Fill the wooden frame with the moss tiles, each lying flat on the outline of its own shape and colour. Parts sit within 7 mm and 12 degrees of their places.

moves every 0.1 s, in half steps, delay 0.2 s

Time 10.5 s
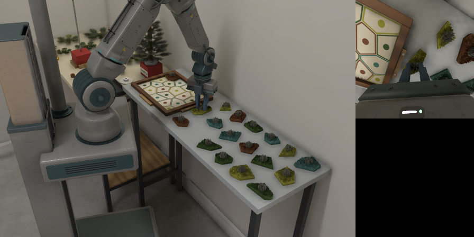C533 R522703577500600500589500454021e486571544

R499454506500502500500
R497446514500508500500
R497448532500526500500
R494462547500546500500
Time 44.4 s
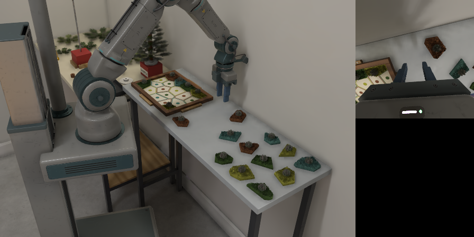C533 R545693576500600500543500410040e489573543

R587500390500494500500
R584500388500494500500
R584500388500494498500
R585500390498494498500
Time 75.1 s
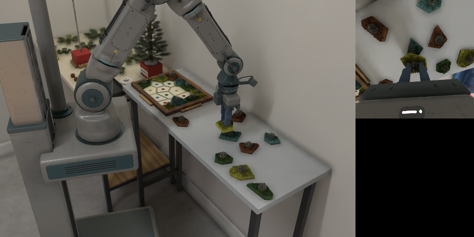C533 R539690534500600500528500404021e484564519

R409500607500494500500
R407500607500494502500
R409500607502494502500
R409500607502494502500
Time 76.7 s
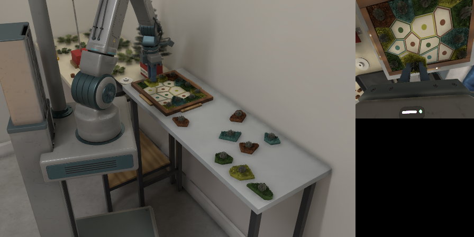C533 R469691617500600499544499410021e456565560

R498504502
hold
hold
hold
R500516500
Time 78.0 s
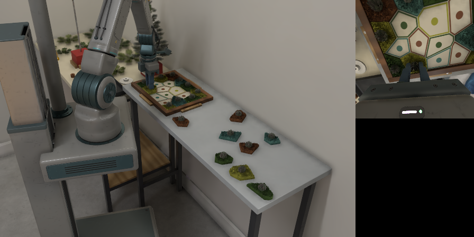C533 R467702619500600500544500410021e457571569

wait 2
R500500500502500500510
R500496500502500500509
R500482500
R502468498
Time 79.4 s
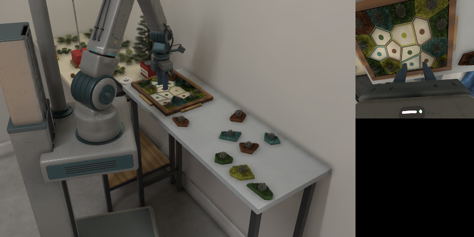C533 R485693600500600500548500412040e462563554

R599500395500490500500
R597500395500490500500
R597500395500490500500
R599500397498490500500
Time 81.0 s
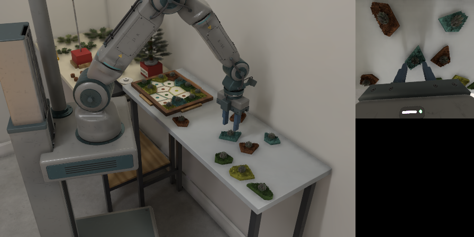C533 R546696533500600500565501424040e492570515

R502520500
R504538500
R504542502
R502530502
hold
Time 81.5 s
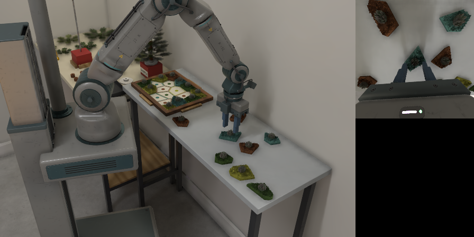C533 R546698533500600500565500424040e494572516

R500506500500498498478
hold
hold
hold
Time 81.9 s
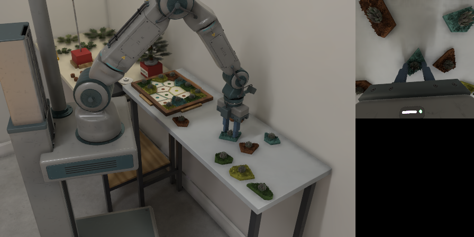C533 R546703534500600500565500424021e496574516

R500498500
R500484500
R498468500
R489448509500502500500
R476438522500504502500
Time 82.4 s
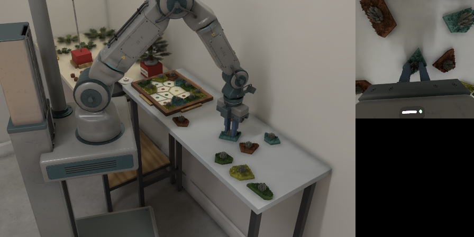C533 R546703534500600500565500424021e496573516

R452446546500508500500
R430466569500514500500
R410486588500522500500
R402496597500528502500
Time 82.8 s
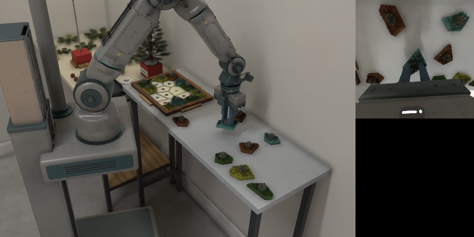C533 R542692538500600500563500423021e487566518

R396500600500530502500
R396500600500530500500
R396500600500530500500
R396500600502532500500
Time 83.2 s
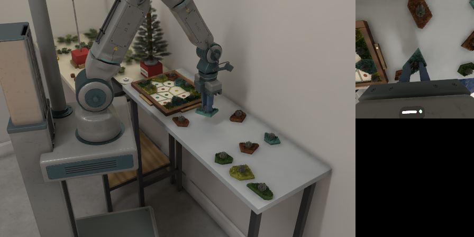C533 R523690557500600500549500413021e477561529

R396500600502532502500
R396500600500530502500
R398500599500530502500
R402500595500528500500
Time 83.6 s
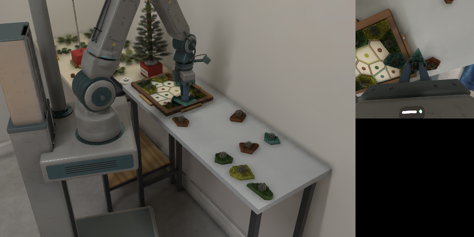C533 R502690577500600500529500404021e467559540

R413502582502522500500
R430508569502514500500
R454514546502508502500
R476516524
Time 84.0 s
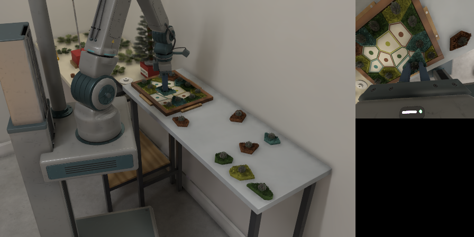C533 R483690596500600499511499401021e459560550

R491512509
R498506502500500500500
R500500500
hold
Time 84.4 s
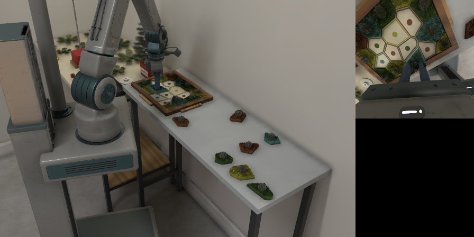C533 R477693603499600500507500400021e457562555

hold
hold
R500516500
R502532500
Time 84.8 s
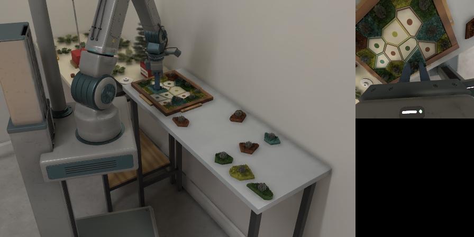C533 R477693603500600500507500400021e457562555

R502538500
R500532500
R498526500
R498520500
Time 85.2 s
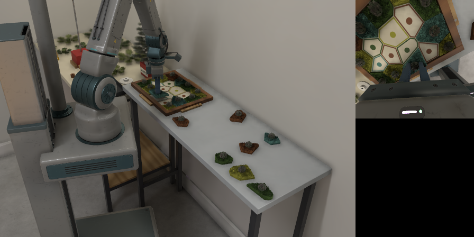C533 R477699603499600500507500400021e459565559

R498512500
hold
R500502498
hold
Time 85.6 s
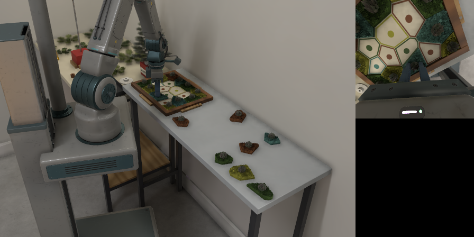C533 R476702603500600500507500400021e460567562

hold
R500500498500500500510
R500498498500500500509
R500486500
R502472498
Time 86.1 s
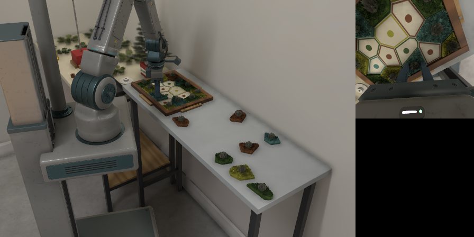C533 R476702603500600500507500400031e460567562

R511460489
R526456474500500500510
R550468449
R572482427
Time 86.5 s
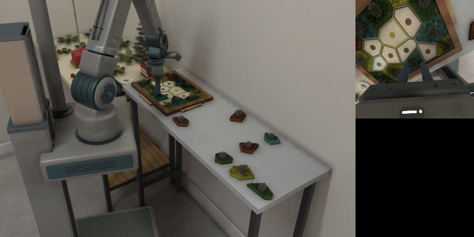C533 R477697602500600500507500400030e459564558

R587494412
R592498405
R596500403
R596500403
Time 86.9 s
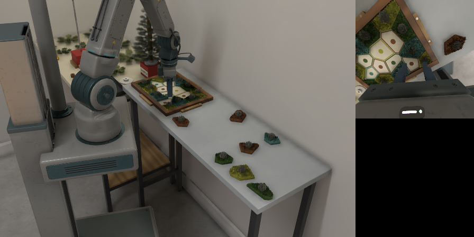C533 R492693587500600500507500400040e463561548

R596500403
R594500403
R594500403
R596500403
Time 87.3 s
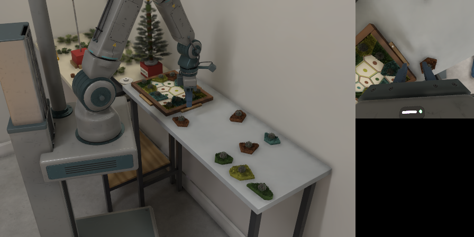C533 R511693567499600500507500400040e471560538

R596500403
R594500403e546518450
R594500405e546522448
R594500405498498498500e546524450
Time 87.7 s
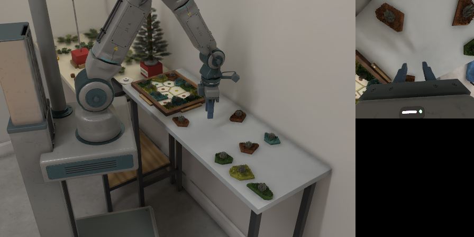C533 R527693550500600500507501400040e480563528

R594500405e546528454
R588500410
R577504421
R561508438
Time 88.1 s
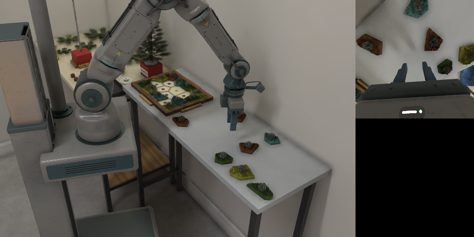C533 R548693528500600500508500400040e489568518

R539514460
R520516478
R507512493
hold
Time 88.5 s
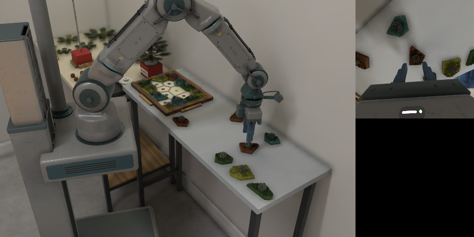C533 R559695516500600500508500400040e496573511

hold
R500498500
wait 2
R502520500
R506540499
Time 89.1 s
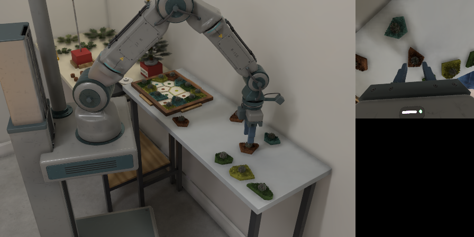C533 R560696516500600500508500400040e497574511

R506544499
R502530500
R498514500502500500500
R498506500502500500477
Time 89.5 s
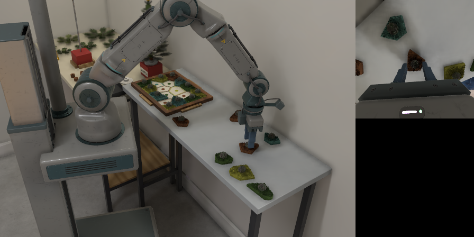C533 R560701516500600500508500400040e501578511

hold
hold
hold
R500498500
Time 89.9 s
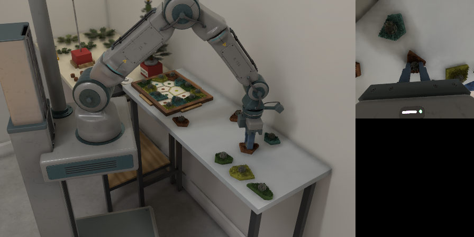C533 R560704516500600501508500400021e502579510

R500486500
R500470502
R493448509
R480436520500498500500
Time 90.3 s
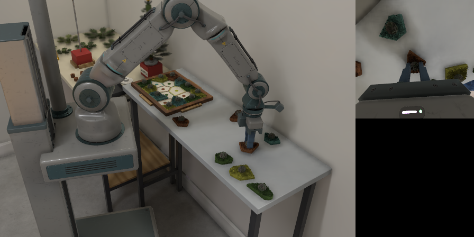C533 R560702516500600500508500400021e501578510

R456446542498494502500
R433466564498490502500
R415486584500484502500
R406494593500480500500
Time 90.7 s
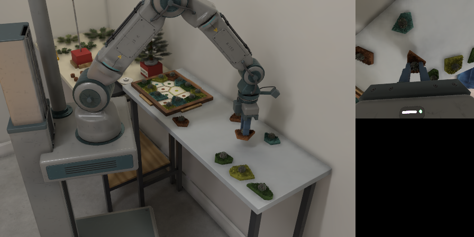C533 R555691522500600500510500401021e494571512

R402500595500478500500
R402500597500478500500
R400500597500478502500
R400500597500476502500
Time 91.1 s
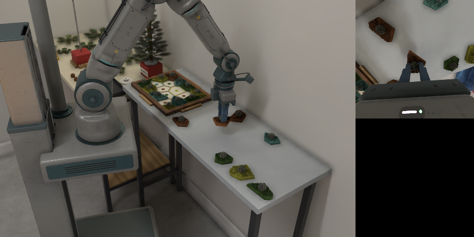C533 R536690540500600500524500403021e484564521

R402500597502476500500
R402500597502478500500
R402500597500478500500
R402500597500478502500
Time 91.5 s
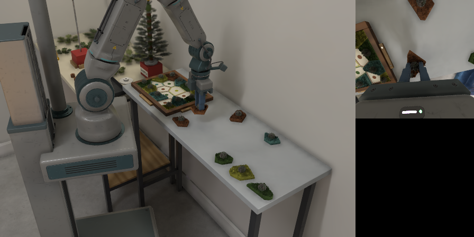C533 R517690560500600500539500408021e475560529

R404500595500478502500
R406500591500480502500
R419504580500484500500
R433508564502490500500
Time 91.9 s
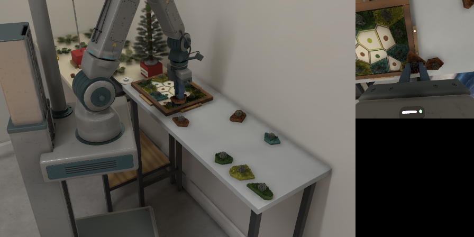C533 R497690580500600500553500415021e468559538

R458512542
R476514522
R493512509
R498506502500498500500
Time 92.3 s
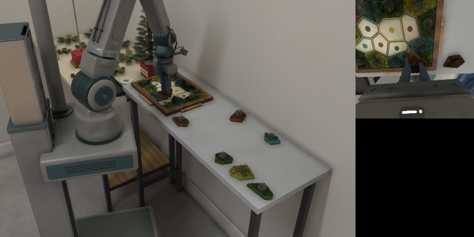C533 R486691591500600500558500419021e464560545

R500500500
hold
hold
R500516500
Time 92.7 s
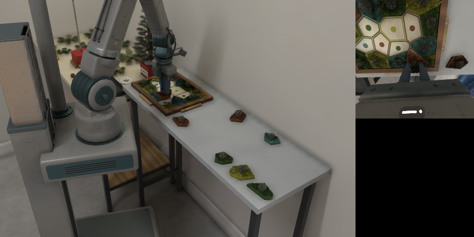C533 R485693592500600500559500419021e465561547

R500532500500502500500
R500538500
R502532500
R500526498
R500520498
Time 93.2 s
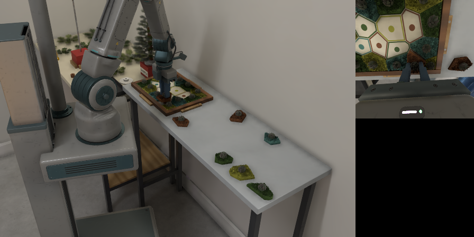C533 R485698593500600500558500418021e467563550

hold
hold
R500500500
hold
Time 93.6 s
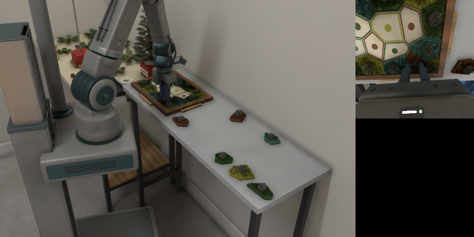C533 R485702592500600500558500419021e469566553

hold
R500498500500500500510
R500496500500500500509
R500484500
R502472498
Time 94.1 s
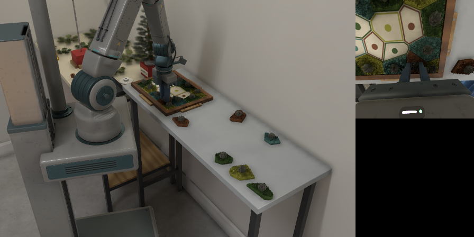C533 R485702592500600500558500418031e469566553

R507462485
R517458470500500500510
R535468441500498500500
R551482415
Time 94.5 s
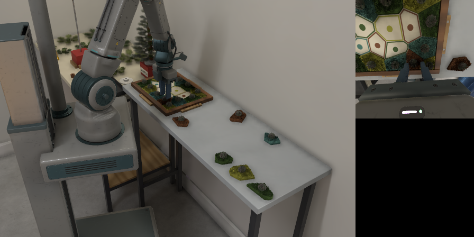C533 R486696591500600500558500419030e467563549

R561496394
R566498388500496500500
R568500385
R568500385498496500500
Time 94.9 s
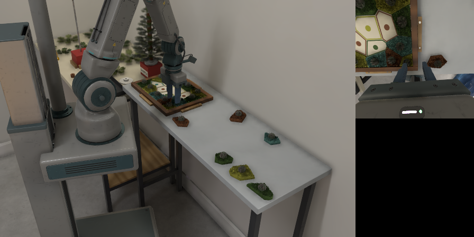C533 R496693573500600500559500419040e467559538

R568500385498496500500
R566500386
R566500384500496500500
R568500385
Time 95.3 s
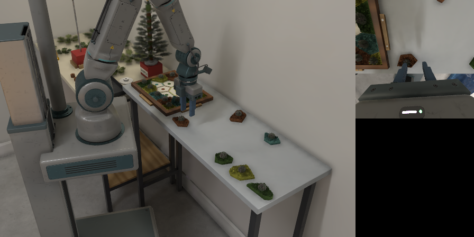C533 R507693553500600500561500421040e471558526

R568500385498496498500
R568500385498496498500
R564498388498496500500e524516436
R563500392500498500500e527518437
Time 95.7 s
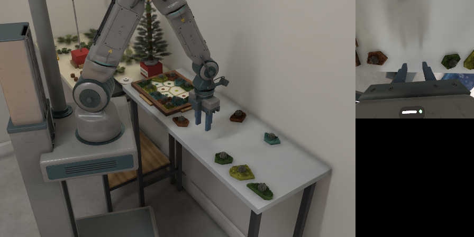C533 R521693530500600500563500422040e476559514

R554504407500498500500e524520450
R544508426e523518462
R528512453
R516516474
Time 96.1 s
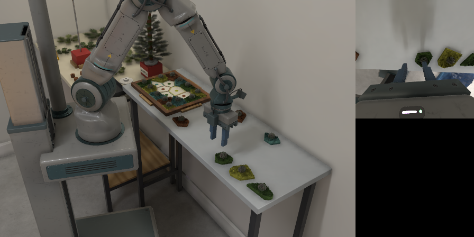C533 R534693506500600500565501424040e481563502

hold
hold
hold
R500500500
